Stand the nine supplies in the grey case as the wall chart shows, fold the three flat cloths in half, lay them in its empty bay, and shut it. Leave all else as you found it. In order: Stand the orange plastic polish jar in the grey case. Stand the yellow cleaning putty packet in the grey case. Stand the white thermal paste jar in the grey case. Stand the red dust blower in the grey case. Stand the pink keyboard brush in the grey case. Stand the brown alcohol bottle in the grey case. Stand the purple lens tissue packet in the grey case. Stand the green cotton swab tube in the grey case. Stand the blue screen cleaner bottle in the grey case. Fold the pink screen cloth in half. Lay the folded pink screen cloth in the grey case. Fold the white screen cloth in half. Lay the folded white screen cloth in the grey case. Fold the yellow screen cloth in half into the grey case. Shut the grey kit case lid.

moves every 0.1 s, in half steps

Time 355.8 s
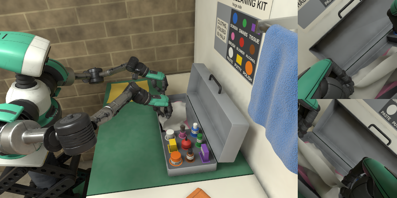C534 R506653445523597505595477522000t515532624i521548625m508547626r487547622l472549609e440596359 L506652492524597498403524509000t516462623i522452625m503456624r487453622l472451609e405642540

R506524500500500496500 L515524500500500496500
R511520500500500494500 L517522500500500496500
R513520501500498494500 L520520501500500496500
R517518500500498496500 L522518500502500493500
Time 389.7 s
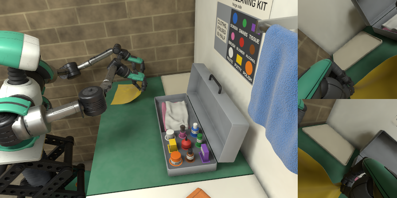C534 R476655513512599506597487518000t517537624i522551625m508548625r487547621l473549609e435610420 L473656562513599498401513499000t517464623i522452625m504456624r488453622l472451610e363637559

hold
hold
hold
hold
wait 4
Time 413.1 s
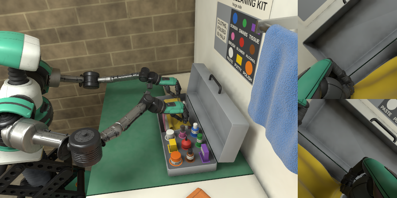C534 R526663446538592506591461517000t517537624i522551626m508548626r487547621l473549609e439618367 L526663497539592500408539502000t516464623i522452625m504456624r488453622l472451610e403639521

R513506501500500496500 L513506501500500496500
R509504501 L509502501
R504502500501500497500 L505500502501500497500
R502500499
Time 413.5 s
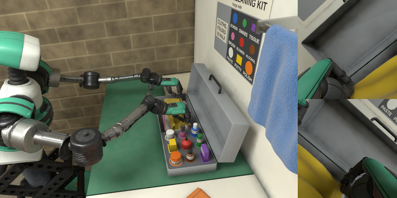C534 R528664446540591506590459517000t517537624i522551626m508548626r487547621l473549609e439619368 L528663497541591500409541502000t516464623i522452625m504456624r488453622l472451610e404638519

hold
hold
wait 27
R496494500 L496496500
R494490500499500503500 L493492498501500502500
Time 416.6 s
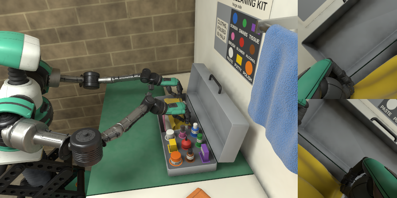C534 R528664446540591506590459517000t517537624i522551626m508548626r487547621l473549609e439619368 L527663497541591500409541502000t516464623i522452625m504456624r488453622l472451610e404638519

R491484499 L488486498499500503500
R487480499499500503500 L487482499499500503500
R484474498500500504500 L484478498500500504500
R480470499500500504500 L481476497500500506500
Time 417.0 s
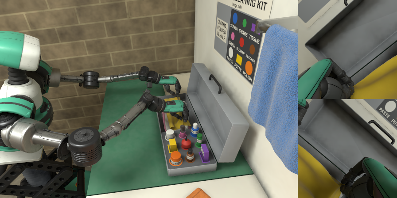C534 R525660445538592505591462517000t517537624i522551626m508548626r487547621l473549609e439617366 L525660497539592500408539502000t516464623i522452625m504456624r488453622l472451610e403638521

R480468499500500504500 L480472497500500504500
R480470497498500507500 L480474497500500504500
R480468497498500507500 L480474497500500504500
R478470498498500505500 L480474497500500504500
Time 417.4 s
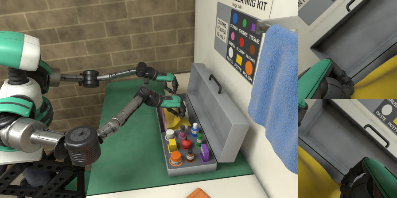C534 R521654445534594505592466517000t517537624i522551626m508548626r487547621l473549609e438614364 L521655496536593500407536502000t516464623i522452625m504456624r488453622l472451610e402638524

R478472498500500504500 L477476496498500507500e496490517
R478472498500500506500 L474478495e496490517
R475474497498500507500 L475480497500502506500
R475472497498500507500 L475480497500502506500
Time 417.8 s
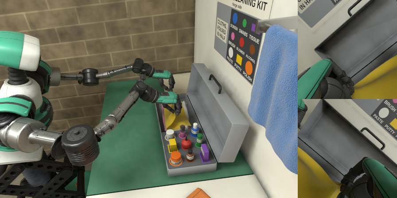C534 R516648445531595504593469517000t517537624i522551626m508548626r487547621l473549609e438611362 L516650496532595500405532502000t516464623i522452625m504456624r488453622l472451610e401636527

R473476498 L474478495500500506500
R475476497500500506500 L474480495500500504500
R473478496500500506500 L474480495498500505500
R473480496498500507500 L474482495498500507500
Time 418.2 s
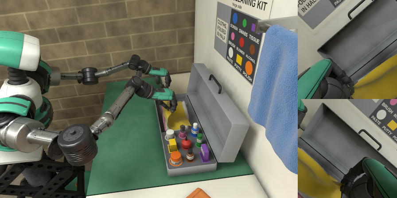C534 R511644444527596504595473517000t517537624i522551626m508548626r487547621l473549609e437609360 L510646495528596499404528502000t516464623i522452625m504456624r488453622l472451610e400636529

R473494496498500507500 L473484496500500506500
R473506498499500509500 L473488498500500506500
R478514498 L476498499498500507500
R483516500500500504500 L482504498498500507500
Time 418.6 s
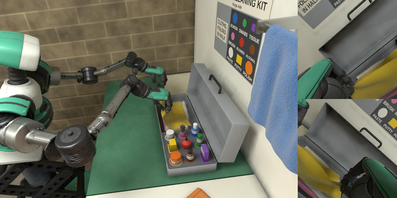C534 R505644444522597504596477517000t517537624i522551626m508548626r487547621l473549609e436608359 L505644494524597499403524502000t516464623i522452625m504456624r488453622l472451610e399635531

R489516500500500504500 L488508498500500506500
R491512499 L493506498500500506500
L496504500
hold
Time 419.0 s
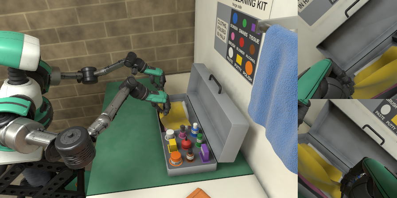C534 R503647443520598504596479517000t517537624i522551626m508548626r487547621l473549609e436609358 L503646494520598499402520502000t516463623i522452625m504456624r488453622l472451610e399636531

hold
hold
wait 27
R503502501 L502502499499500498500
R507504502499500498500 L506502500
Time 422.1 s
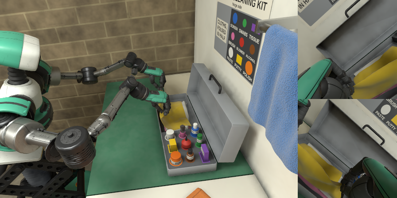C534 R504647444520598504596479517000t517537624i522551626m508548626r487547621l473549609e436609358 L503646494521598499402521502000t516463623i522452625m504456624r488453622l472451610e399636531

R512506502 L513504501500500496500
R515506500500500496500 L518506502
R520508501502500493500 L520510503502500495500
R522512502502500493500 L523510504502500493500
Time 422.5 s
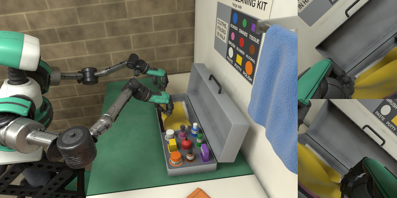C534 R507648444524597504595476517000t517537624i522551626m508548626r487547621l473549609e436610359 L507648495524597500403524502000t516463623i522452625m504456624r488453622l472451610e400636530

R525514503502500495500 L526512505501500491500
R525514503500500494500 L525514503500500494500
R523512504500500494500 L523514504500500494500
R524512501500500494500 L523512504500500494500
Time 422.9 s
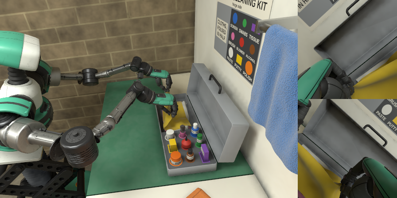C534 R513651445527596504595472517000t517537624i522551626m508548626r487547621l473549609e437612361 L513650495528596499404528502000t516463623i522452625m504456624r488453622l472451610e401637528

R524514501502500493500 L523514504500500494500
R522514502502500493500 L524514501502500495500
R521516505 L524516501502500495500
R523516504500500494500 L522516502500500494500
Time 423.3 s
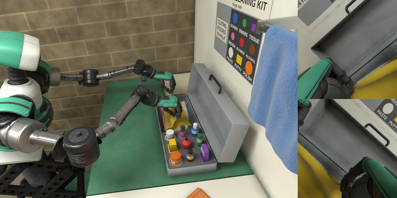C534 R518655445531595505593469517000t517537624i522551626m508548626r487547621l473549609e438613363 L518654496532595500405532502000t516464623i522452625m504456624r488453622l472451610e402637525

R522516502500500494500 L521518505500500494500
R520516503502500493500 L520518503500500494500
R520518501502500495500 L520518503502500493500
R520520501500500496500 L520520503
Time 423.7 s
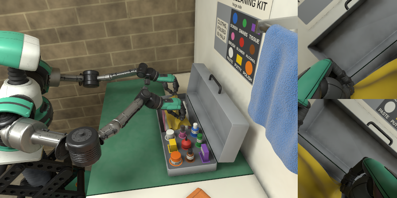C534 R523658445535594505592465517000t517537624i522551626m508548626r487547621l473549609e438616365 L522658497536593500407536503000t516464623i522452625m504456624r488453622l472451610e403637523

R520520501500500494500 L520520503500500494500
R519520503502500493500 L520518503500500494500
R516518502 L517518504500500494500
R513514501500500496500 L513512501500500496500
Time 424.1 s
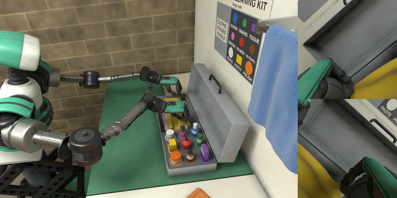C534 R527662446538592505591462517000t517537624i522551626m508548626r487547621l473549609e439618367 L527662497539592500408539503000t516464623i522452625m504456624r488453622l472451610e404637520

R509510501500500496500 L509510501500498496500
R506508500500500496500 L507508502
L504504500501500497500
hold
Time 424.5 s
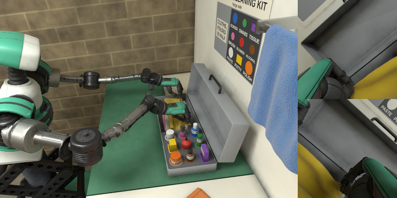C534 R528664446540591505590460517000t517537624i522551626m508548626r487547621l473549609e439619368 L528663497541591500409541502000t516464623i522452625m504456624r488453622l472451610e404638518

L500498500
R500498500
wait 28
R504500499 L500500500
R508502499 L500502500
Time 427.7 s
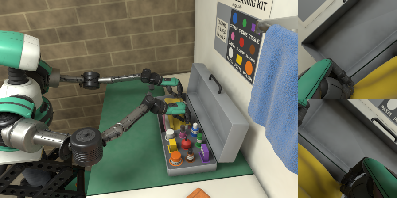C534 R529664446540591505590459517000t517537624i522551626m508548626r487547621l473549609e439619368 L528663497541591500409541502000t516464623i522452625m504456624r488453622l472451610e404638518

R511504500 L500504500
R511504500 L500504500
hold
L499500498
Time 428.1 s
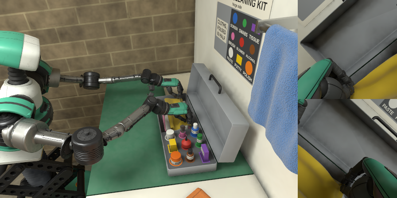C534 R530665446540591505590460517000t517537624i522551626m508548626r487547621l473549609e439620370 L528664497541591500409541502000t516464623i522452625m504456624r488453622l472451610e404638518

hold
hold
hold
Rt502528487i498484492m497491495r500502501l499502500 L500498500t502473488i497516492m501504497r500498500l500499500
R499496498t500513495i499498498m497501498r499511501l498508501 L500496500t500488495i499502498m500492500r499489501l499493501
